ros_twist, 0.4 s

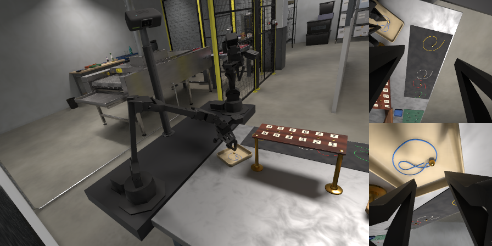R 311 -70 54, 22 35 -91, -81 59 3, 38. L 270 107 329, 4 5 -100, 3 100 5, 66. Camera 696 -799 616, -61 66 -43, 78 60 -18

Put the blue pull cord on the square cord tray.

right_twist: {linear: {x: -0.030, y: -0.045, z: 0.171}, angular: {x: 0.05, y: -0.02, z: 0.01}}
right_gripper: {position: 0.066}
left_twist: {linear: {x: 0.000, y: 0.000, z: 0.000}, angular: {x: 0.00, y: 0.00, z: 0.00}}
left_gripper: {position: 0.066}
